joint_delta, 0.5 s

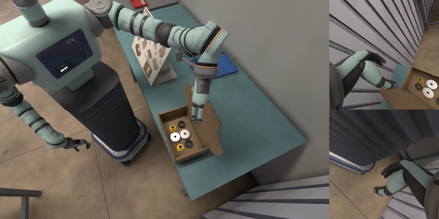R joints -39 12 -6 103 51 -57 -75, 101 -265 611, 4 -29 -96, 36 90 -26, 39, tips 13 13 105, 18 65 106, 4 65 106. L joints 80 32 -25 64 106 -107 14, 615 104 1152, 0 0 -100, -55 84 0, 60, tips 13 -3 104, 18 -76 105, 4 -76 105. Torso joints 287. Base. Camera 706 -144 1589, -33 37 -87, 78 63 -3

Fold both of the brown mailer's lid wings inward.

R502502501497503500499501t500500500i500499500 L502497497496498502498500t500500500i500501500m500500500 B506487522
